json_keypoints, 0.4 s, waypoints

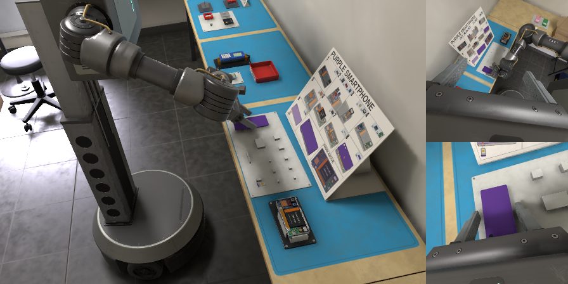R 516 -78 25, 68 12 -73, 17 -99 0, 69. L 395 69 602, 38 -65 -66, -89 -46 -6, 110. Base. Camera 459 -1164 958, -6 72 -69, 100 1 -7
{"right": {"points": [434.5, -92.0, 112.3, 508.4, -34.4, 25.2, 523.5, -121.6, 25.3]}, "left": {"points": [349.4, 146.7, 681.9, 337.2, 39.4, 598.4, 452.6, 98.7, 606.5]}, "base": [0.0, 0.0, 0.000]}

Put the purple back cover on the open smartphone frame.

{"right": {"points": [433.8, -91.3, 110.7, 508.7, -39.6, 23.7, 521.8, -114.9, 23.7]}, "left": {"points": [349.3, 146.5, 681.8, 337.1, 39.2, 598.4, 452.5, 98.5, 606.5]}}
